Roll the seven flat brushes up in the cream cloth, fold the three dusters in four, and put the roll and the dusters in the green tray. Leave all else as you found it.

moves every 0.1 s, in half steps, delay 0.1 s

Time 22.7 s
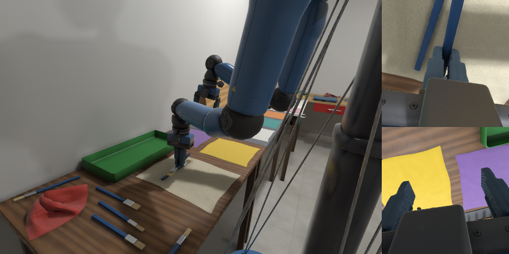C518 R516558481488599507417486553094e588529440 L491598430500600500592500460011e529528360

L500512520500522500500
L500510513500518500500
L500510510500510500500
L501514504
L500516503
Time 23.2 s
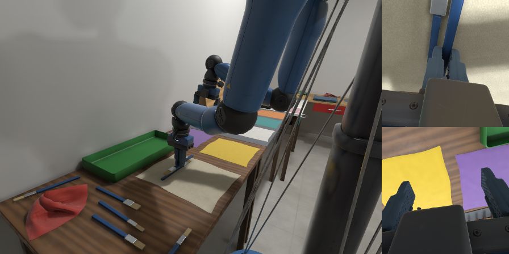C518 R516558481488599507417486553094e588529440 L491602434500600500584500446011e526527365

L500516503
L502516503
L502516503
L500512500
L498506501
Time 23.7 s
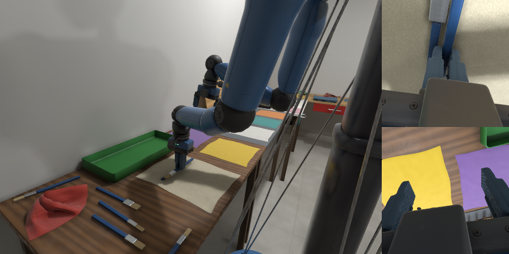C518 R516558481488599507417486553094e588529440 L491607435500600500585500447011e526526366

hold
L500500500500502500510
L502500499500502500507
hold
hold
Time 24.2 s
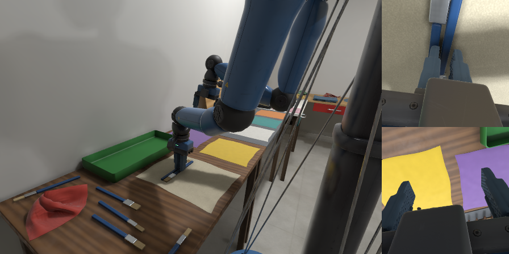C518 R516558481488599507417486553094e588529440 L491607435500600500584500446021e526526367

hold
hold
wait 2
L500490500
L500480500
L500474500
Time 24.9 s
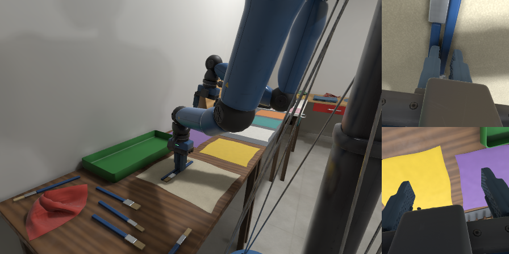C518 R516558481488599507417486553094e588529440 L491606435500600500584500446018e526526366

L500470497500500500503
L500474487498498501500
L501480474497498502507
L502482456497500502500
L503482438495500504503
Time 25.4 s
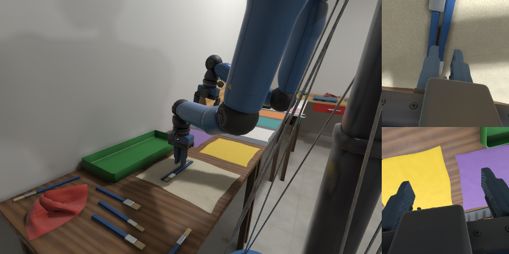C518 R516558481488599507417486553094e588529440 L491600432499600499585500447025e528527363

L506484421495498504500
L507486410495498504503
L505488404495500504500
L506490401494500502503
L507494405492498503500
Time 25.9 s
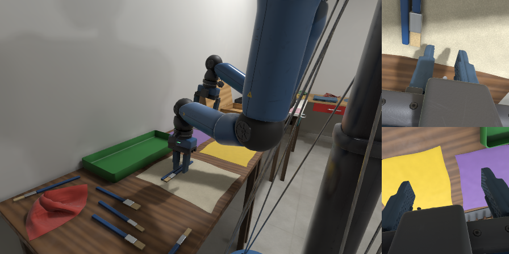C518 R516558481488599507417486553094e588529440 L492595408496600495585501447034e539529342

L506496411494498505500
L506500411495500504500
L506504411497500502500
L507508405497500502500
L507512400495500504500
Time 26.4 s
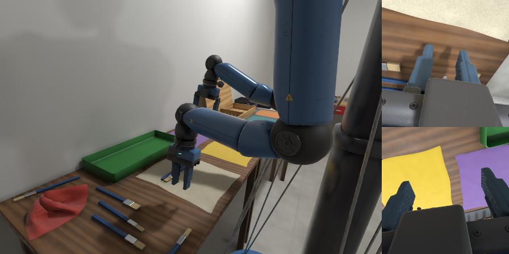C518 R516558481488599507417486553094e588529440 L494595382493599491585501448034e553526328

L507514400
L505516404494500502500
L505518414
L504518425497500502500
L503518443497498502500
